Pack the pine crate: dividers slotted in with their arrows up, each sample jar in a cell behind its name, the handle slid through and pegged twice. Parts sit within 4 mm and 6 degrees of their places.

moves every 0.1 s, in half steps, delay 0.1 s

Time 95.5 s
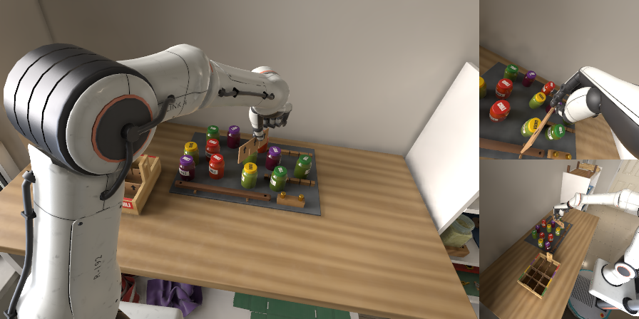C542 R526633427503599510532490594000t515564673i531568676m509564590r486560580l469559572e468538305

R443492485497524500500i502482491
R442494486497524500500
R440496485499524499500
R440496485499524499500
R434496485499526501500
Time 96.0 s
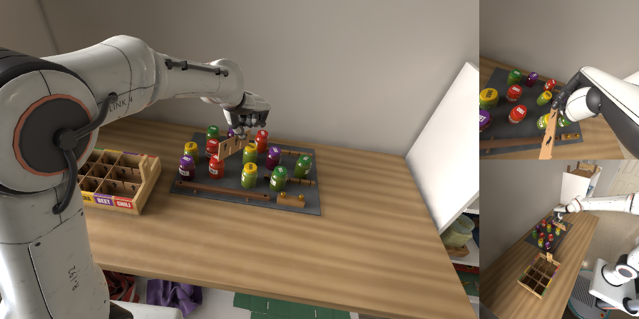C542 R510630423505600509553490584000t510569671i528561672m509564589r485561580l469559572e459535295

R425496484499532501500t509505498i499497499
R416496481499536499500
R412496480499536499500i500496499
R409496480497536500500
R409496480496538502500i501496498
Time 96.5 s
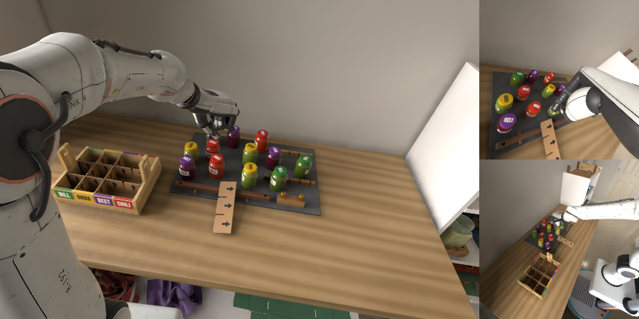C542 R490629418507599508576489564000t511572669i527556671m509564589r485561580l469559572e454534290

R407498479496538502500
R414498480496534502500t511505499i501497499m500500499r500501499l500500499
R449500487496520502500t509498502i499504503m500501496r500501497l499501497
R483502495t507491504i498511505r500501497
Rt506487505i498514506m500500499r500501499l500501499
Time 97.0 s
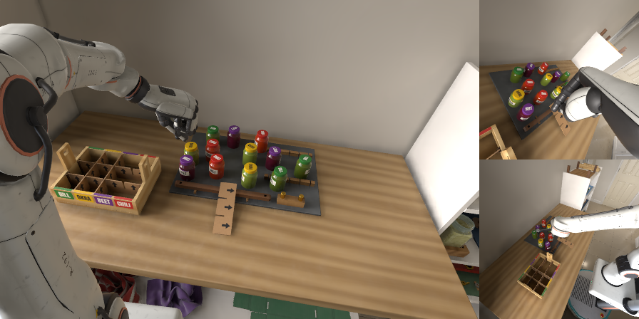C542 R469628413510599506592489538000t513572670i528557672m509565588r486561578l468560571e451535295

Ri500513505m500498505r500499503l502499503
Rt507489504m500498507r500498506l502498505
R503496497500502503500t505489504i502513505m500499506l501498505
R511486494502504507500t504485504i502518507m500499507r500498506l501498505
R520482491500506514500t503481504i501522507m499498510r500499506l500499505
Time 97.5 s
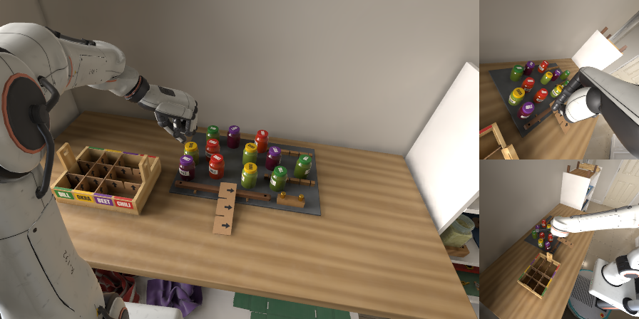C542 R469628412509600504592491538000t511568671i528561674m509563592r486560582l469558574e451535296

R531488488499508524500t504482503i500521504m499499511r501496506l501498507
R536496488501510531500t503490501i498513501r500497505
R539498485501512534500t503496501i498506499r500499504l501498504
R541498483500512533500t503499501i498501499l501500502
R541500483500514533500i498500499r500501502l501500502
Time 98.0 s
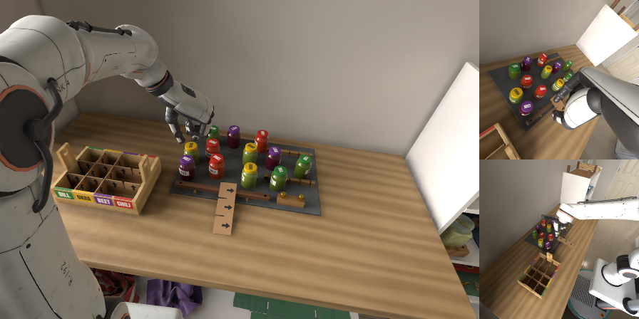C542 R475626410486599504595512530007t517546675i527588680m508562605r486556591l470555583e453534292

R538500483500514533500t502500500i498500499r499501502
R538500483501512534500i498500499
R541502483501512534500t501500500i497500499
R541504483500512533500t501500501i498500500
R539506482500514533500
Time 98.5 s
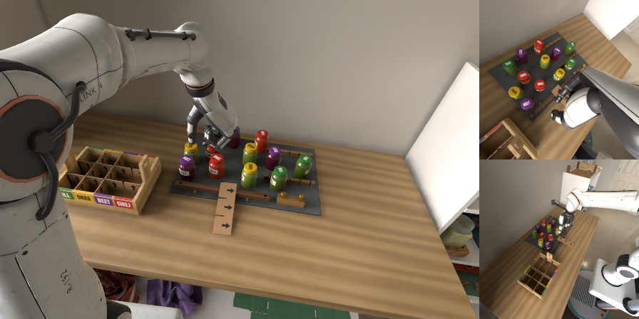C542 R484626406456589507589543519007t520546676i524587678m508562605r485557594l470556585e456534293

R539508482500514533500
R540514480500512533500
R543520480500512533500t501500500i499500499
R545532479500512533500
R550552476501512531500i499500500
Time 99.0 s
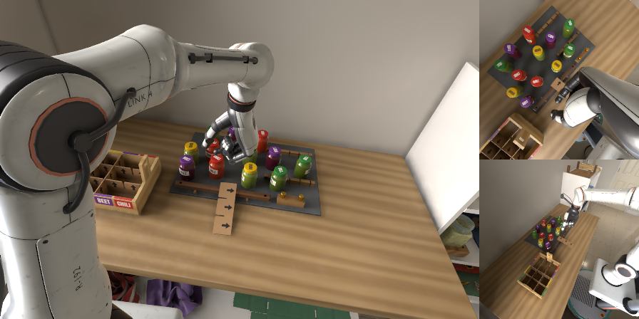C542 R494629402431571513572568508007t521546677i523587678m508562605r485557594l470556585e463536299

R549570477501510525500
R545586479500506514500i500500501
R536592482
R532596483
R531596482500502497500
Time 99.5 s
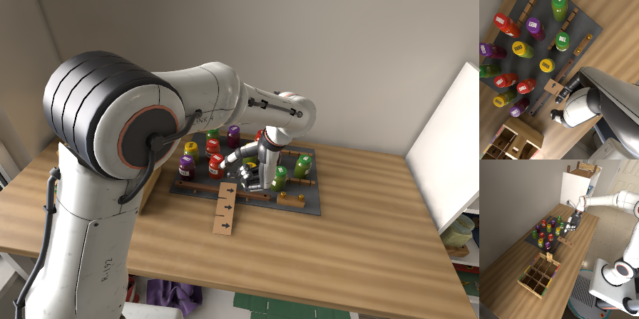C542 R506648397420557518558581504007t521546677i522587679m509562605r485557594l470556585e477541308

R529592484
R526582486
R519562488i499500499
R512540490
R504516496
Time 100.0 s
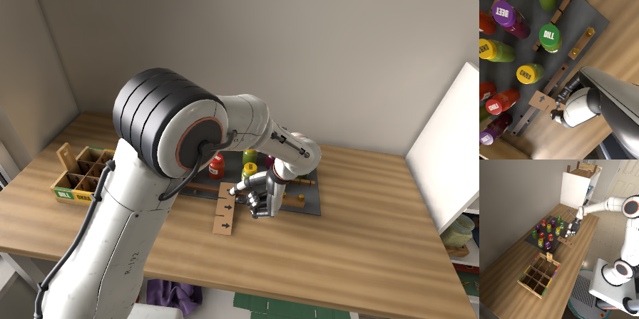C542 R514671394419556519558581504007t521546677i522587678m509562605r485557594l470556585e487548315

Ri500501501
hold
Ri501501500
R499502499
R499512499
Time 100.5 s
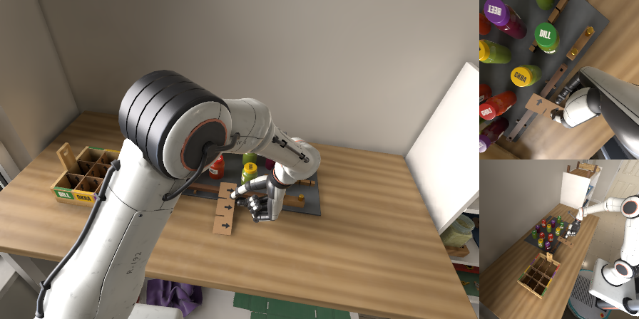C542 R515673394420557519559581504007t521546677i522587679m509562605r485557594l470556585e488548316

R497522497
R497524497
R494518497i499500500
R489508500
R483502501
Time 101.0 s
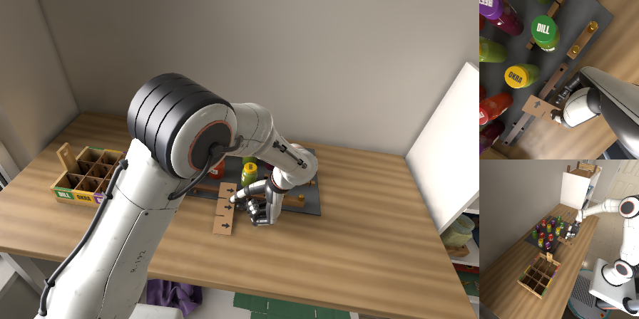C542 R514678393420557519559581504007t521546677i523587678m509562605r485557594l470556585e489550318

R483498501
R482498499
R482498499
R484498502
R492498500
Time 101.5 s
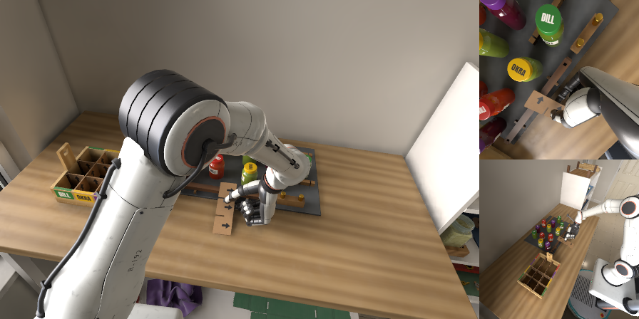C542 R510679394420558519559581504007t521546677i522587678m509562605r485557594l470556585e487549317

hold
hold
hold
Rt500504500i500496500
Rt500505500
Rt500505500i501495500
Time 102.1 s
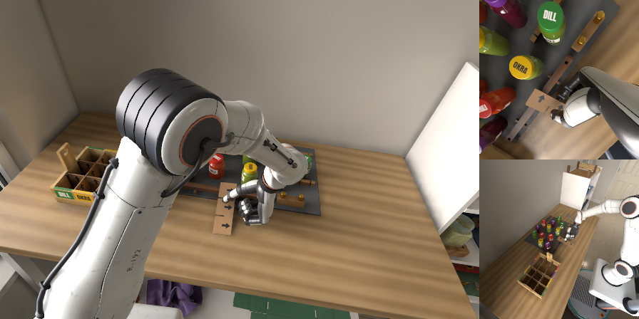C542 R509678394420558519559581504006t521547677i522586678m509562605r485557594l470556585e486548317

Rt500504500i501495500
Rt500504500i500495500
Rt500504500i500495500
Rt500504500i500495500
Rt500503499i500497499
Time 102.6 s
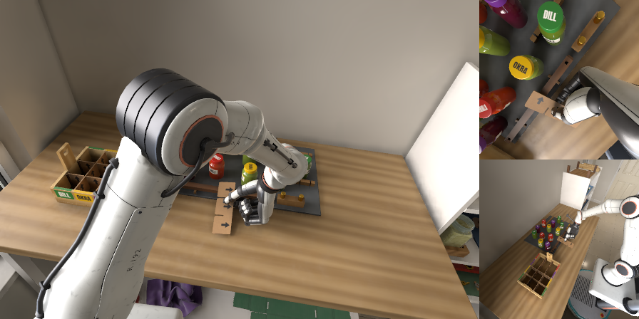C542 R509679394420558519559581504000t521553677i523579679m508562605r485557594l470556585e486548317

Rt501513495i502487495m500500497r500500497l500500497
Rt502524491i504478490m501500495r500500496l501500496
R499498499t503528488i505475488r500500496
R499496499m500500495r500500496l501501496
R499494499t503528489m500500496r500501496
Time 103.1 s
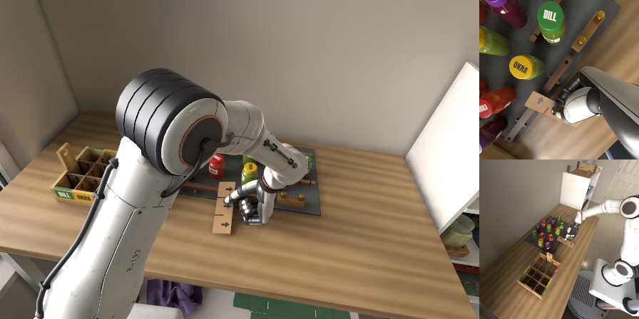C542 R509678394420557519559581504000t522555676i524574677m509562601r486557590l470556582e486548317

R500492500t503527490m500500496r500501496l501501497
R500492500m500500496r500501496l500501497
R500492500
R500492497t503527489i504476490m500500496r500501496l500501497
R500492497m500500496l500501497
